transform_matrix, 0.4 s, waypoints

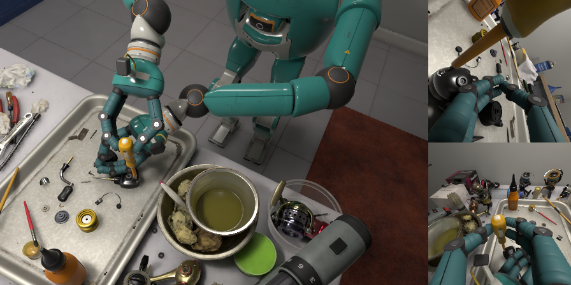R 787 -22 901, 80 29 -52, 30 -95 -8, 16, tips 0 -18 145, 12 15 145, -12 16 146. L 796 -94 782, 81 -46 -35, 1 -60 80, 0, tips 0 7 145, 12 -1 145, -12 -2 146. Camera 1026 223 1375, -55 -20 -81, -46 88 9
right matrix: 0.516 0.298 0.803 0.787 0.091 -0.951 0.294 -0.022 0.852 -0.078 -0.518 0.901; gripper: 0.016; thumb: 0.000 -0.018 0.145; index: 0.012 0.015 0.145; middle: -0.012 0.016 0.146
left matrix: 0.581 0.010 0.814 0.796 0.656 -0.598 -0.461 -0.094 0.483 0.801 -0.354 0.782; gripper: 0.000; thumb: 0.000 0.007 0.145; index: 0.012 -0.001 0.145; middle: -0.012 -0.002 0.146

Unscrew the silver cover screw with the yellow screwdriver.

right matrix: 0.518 -0.005 0.855 0.787 -0.069 -0.997 0.036 -0.022 0.853 -0.078 -0.517 0.901; gripper: 0.001; thumb: 0.000 0.005 0.134; index: 0.012 -0.005 0.137; middle: -0.012 -0.001 0.139
left matrix: 0.579 0.010 0.815 0.797 0.661 -0.591 -0.462 -0.094 0.477 0.807 -0.348 0.777; thumb: 0.000 0.006 0.144; index: 0.012 -0.002 0.145
